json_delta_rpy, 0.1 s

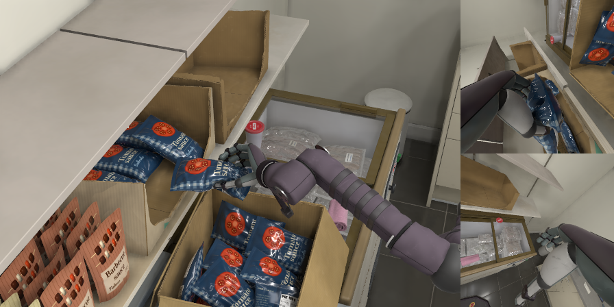R 406 83 415, 0 0 -100, 100 0 0, 114, tips 15 -24 137, 21 109 141, 4 109 141, -13 110 136, -28 111 118. L 362 756 118, 60 66 -44, -75 67 -2, 44, tips 18 -7 140, 21 -67 142, 4 -64 143, -12 -73 136, -28 -58 121. Camera -784 1245 1133, 73 -32 -61, -41 -91 -1

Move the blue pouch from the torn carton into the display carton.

{"right": {"position": {"x": 0.4, "y": -0.1, "z": 0.0}}, "left": {"position": {"x": 15.7, "y": 17.0, "z": -1.4}, "grip": 0.25}}
